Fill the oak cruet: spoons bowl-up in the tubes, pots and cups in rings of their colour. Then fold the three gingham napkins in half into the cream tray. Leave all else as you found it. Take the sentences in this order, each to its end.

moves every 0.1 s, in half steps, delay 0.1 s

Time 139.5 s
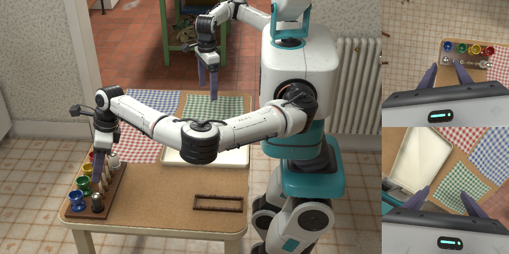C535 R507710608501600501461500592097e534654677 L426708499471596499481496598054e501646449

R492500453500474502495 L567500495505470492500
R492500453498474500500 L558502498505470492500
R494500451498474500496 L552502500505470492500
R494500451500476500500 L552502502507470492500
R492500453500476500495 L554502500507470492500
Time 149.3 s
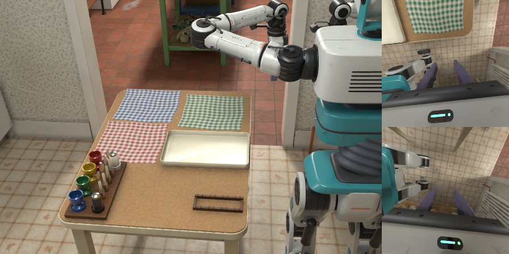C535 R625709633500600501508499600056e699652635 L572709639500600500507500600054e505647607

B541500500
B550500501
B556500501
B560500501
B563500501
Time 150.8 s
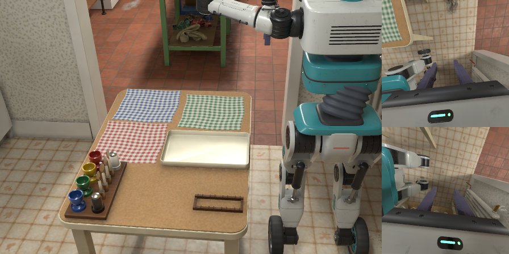C535 R630709713500600500507500600056e704652714 L576709718500600499506500600054e510647683

hold
hold
hold
hold
B503500504
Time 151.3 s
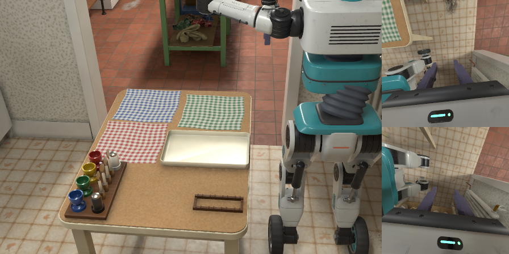C535 R630709712500600500507500600056e704652713 L576709718500600500506500600054e510647683

B510500512
B520500523
B529501534
L498502502 B537502544
B544502552
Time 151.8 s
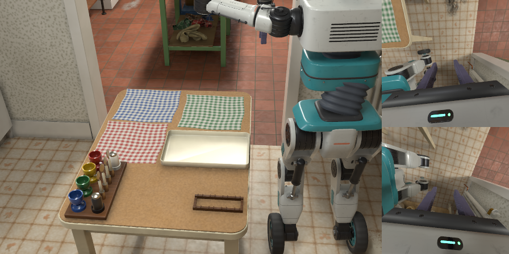C535 R623709721500600501498499600056e695652732 L569709722500600500498500600054e505647682

R498500499 B550502559
B555503566
R497500501 B560504571
B562505574
B563505576
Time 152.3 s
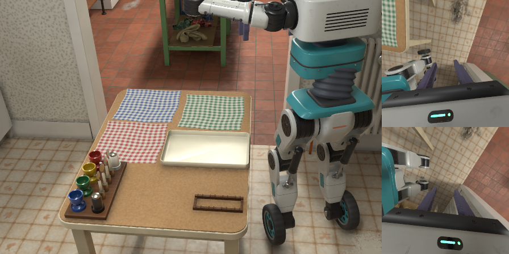C535 R598709746500600500473500596056e663652776 L546709733500600500473500596054e493647677

B564505576
L499500497 B563504575
B560504572
B556504567
B551503560
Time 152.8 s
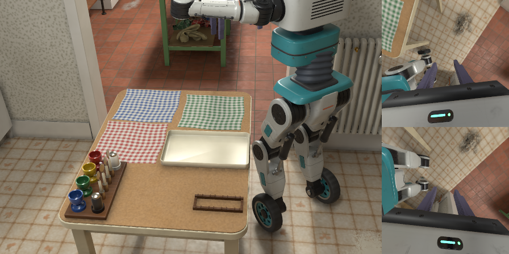C535 R563709765500600500447500585056e618652812 L516709737500600500447500585054e482647669

L500500500 B544502553
B537502545
B530501536
R502500499 B522500526
L501498502 B512500515
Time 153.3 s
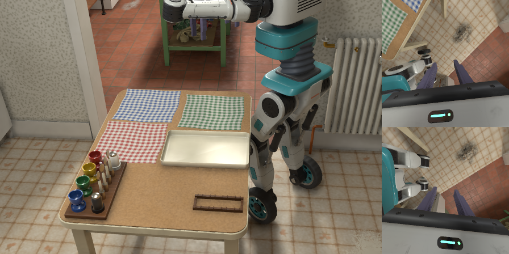C535 R538709771500600500433500574056e588652826 L498709736501600500432500574054e477647663

R503500501 B505500505
B509500500
L501500502 B521500500
B535500500
B546500500
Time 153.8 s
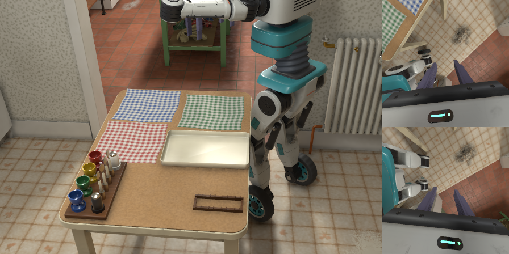C535 R533709775499600501431499573056e580652833 L492709740500600501431500572054e471647670

B554500501
B559500501
B561500501
B559500501
B555500501
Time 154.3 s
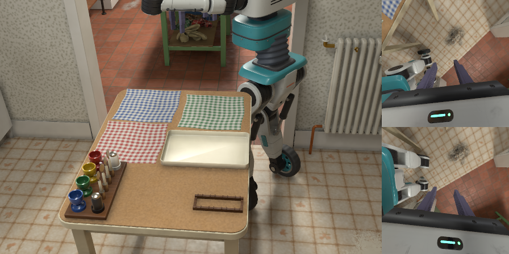C535 R510709799500600500431500573056e558652856 L470709763500600500431500572054e449647693

B547500500
B536500500
B524500500
B511500500
hold
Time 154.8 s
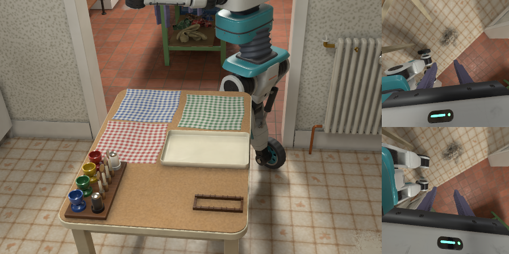C535 R495709814500600500431500572056e545652869 L455709778501600500431500572054e436647706

hold
B501500501
B503500506
B505500514
B508500522
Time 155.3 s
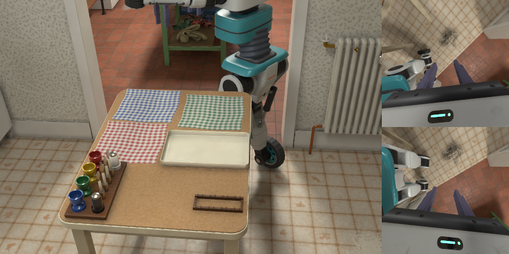C535 R495709813500600500430500572056e542652869 L455709777500600500430500571054e437647703

B510500531
B512500539
R499500498 L499500498 B515501546
R499500498 B517501553
B518501559
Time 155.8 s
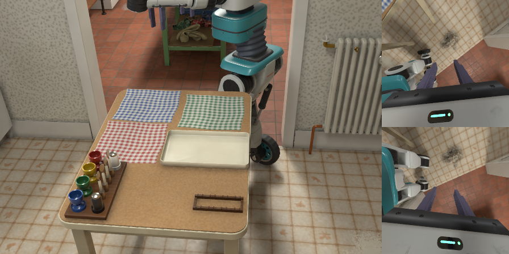C535 R483709807500600500421500561056e520652870 L449709766500600500420500560054e442647689

B520501564
B521501569
L499502498 B522502573
R499500498 B523502576
B524502578
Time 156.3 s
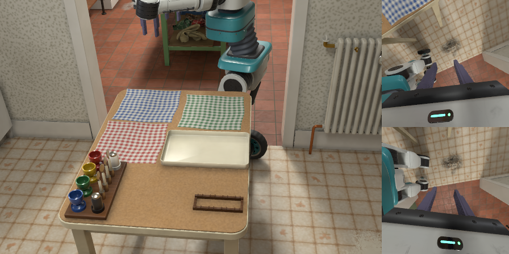C535 R464709792500600500407500538056e482652861 L443709743500600500407500537054e457647666

B524502579
B524502579
B524501578
B524501577
B523502575
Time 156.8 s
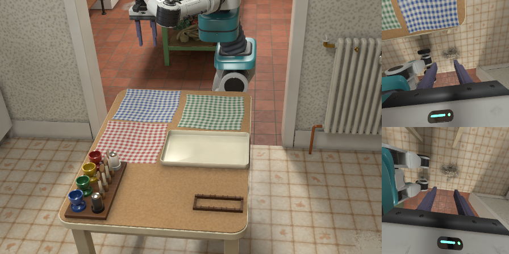C535 R449709769500600500400500508056e445652841 L443709716500600501400500507054e480647647

B522502571
B520501566
B518501561
B517501555
B515501549
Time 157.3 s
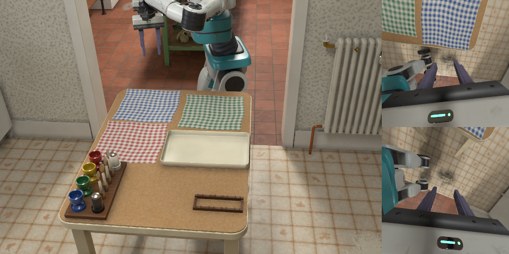C535 R441709746500600500402500481056e420652816 L450709693500600500402500481054e502647637

L499500502 B513500542
B510500534
R501500503 B508500526
R499500502 B506500518
R499500502 L497500501 B503500509
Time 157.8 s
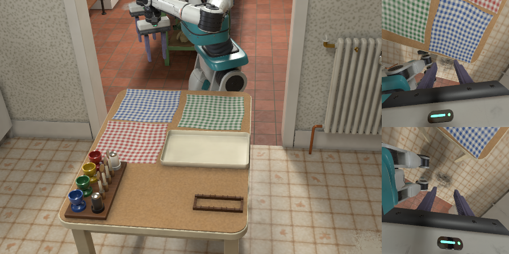C535 R440709734500600500405500468056e410652802 L455709683500600500405500468054e514647635

B501500504
B502500508
B505500517
L501500498 B509500526
R499500497 L501500498 B512501535
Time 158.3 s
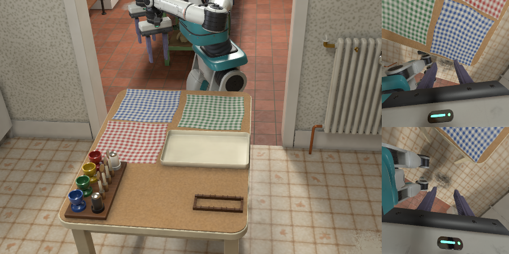C535 R440709730500600500407500464056e406652796 L458709680500600500407500464054e518647634

L501500498 B514501543
B516501550
B518501557
B519501563
B521501568
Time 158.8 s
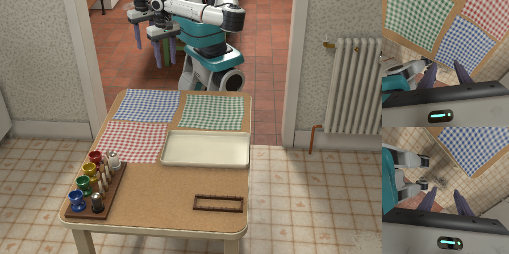C535 R441709713500600500415500447056e396652769 L468709666500600500416500446054e538647633

B523501572
L502500499 B524502575
B524502577
R502500499 B525502579
B525502580
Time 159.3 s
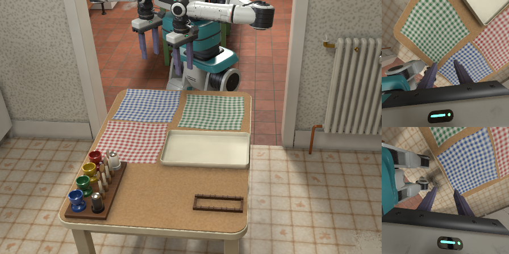C535 R450709688500600500434500425056e390652727 L489709651500600500434500424054e566647640

B525502578
B524501576
B523501574
B522502570
B520502565
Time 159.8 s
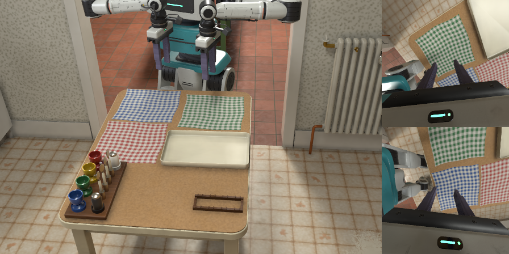C535 R466709666500600500459500409056e397652687 L514709642500600500460500408054e591647654

B518501559
B517500553
L498500500 B515500545
B512501538
B509501530
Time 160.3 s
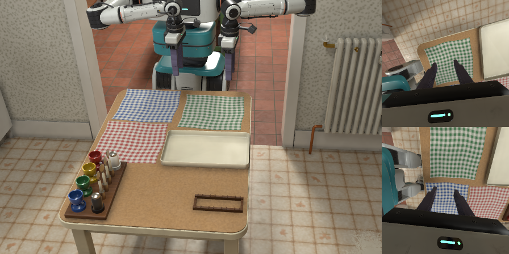C535 R480709653500600500479500402056e408652661 L532709641500600500480500402054e604647667

R500500502 B506500521
B504500512
R496500500 L496500500 B504500504
L498500500 B511500500
B520500500
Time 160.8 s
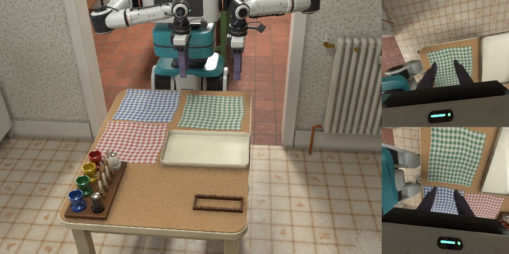C535 R485709651500600500485500401056e410652656 L537709641500600500485500401054e606647670

B524500500
B517500500
hold
hold
hold
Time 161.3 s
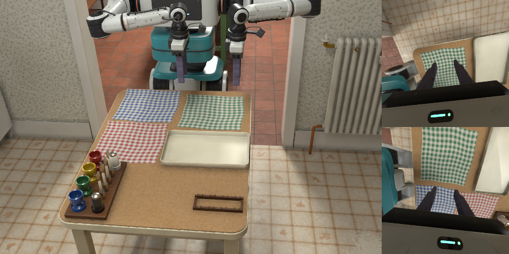C535 R483710641500600500485500401056e409653647 L536709631500600501485500401054e605647661

hold
hold
hold
R500502500 L500502502
R502518502 L502518502
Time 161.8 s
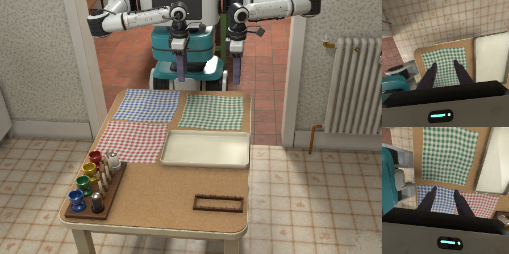C535 R483709642500600500485500401056e409653648 L536709633500600500485500401054e605647661

R504536504500500500496 L504536504500500500497
R508552505 L506552506
R510564505500500500495 L507564509
R510570507 L509572511500502500500
R508572507500502500495 L509572509
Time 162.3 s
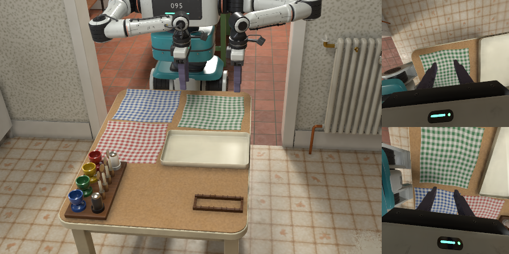C535 R485723643500600500485500401051e410661647 L537722634500600500485500401051e607653663

R508572507 L507570509
R508570505 L506570506
R504564502 L504564504e498514498
R502556502 L502556502
R502544502 L500542500
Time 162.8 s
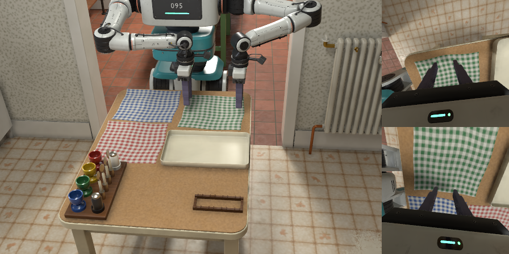C535 R486740645499600500484500401050e412669648 L539740636500600501484501401051e607657663

R500530500 L500530500
R500514498 L500514500
hold
hold
L500500500
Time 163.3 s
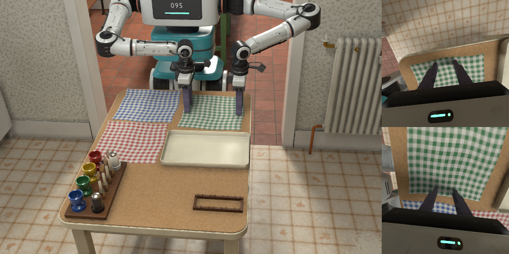C535 R487747645500600500484500401050e412673649 L539747636500600500484500401051e607660662

R500502500 L500502500
R500504500 L500504500
R500506500 L500506500
R500508500 L500506500
R500508500 L500504500
R500508500 L500504500
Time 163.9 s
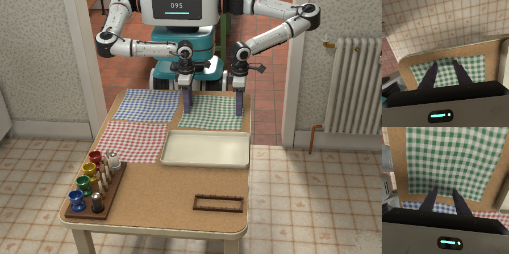C535 R487749645500600500484500401050e412674649 L539748636500600500484500401051e606660662

R500508500 L500506500
R500512500 L500506500
L500504500500500500497
R500510500 L500506500500500500509
hold
hold
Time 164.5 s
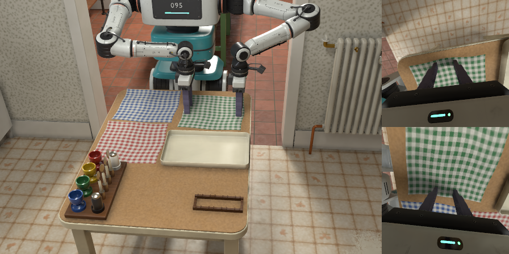C535 R487749645500600500484500401050e412674649 L539749636500600500484500401051e606660662

hold
hold
hold
R500510500500500500495 L500504500500500500504
R500508500
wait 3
R500508500 L500504498500500502490
R500508500500500500494 L500504498500500502494
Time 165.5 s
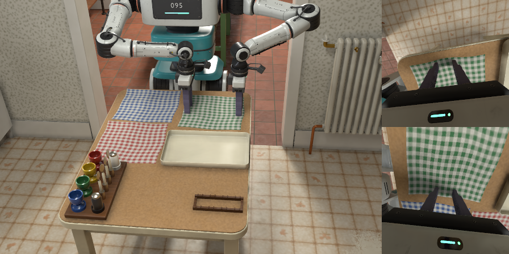C535 R487749645500600500484500401045e412674649 L539749636500600500484500401036e606660662

L500504498500500500504
hold
hold
R500500498 L500500500
hold
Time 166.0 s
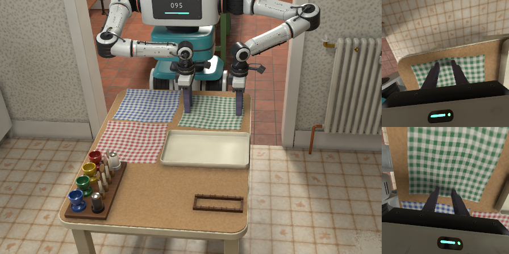C535 R487749645499600500484500401039e412674649 L539749636500600500484500401040e606660662

R500502500
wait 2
L500502498
R500504500 L500504500
R500506500
R500508500
L500506500
hold
R500506500
hold
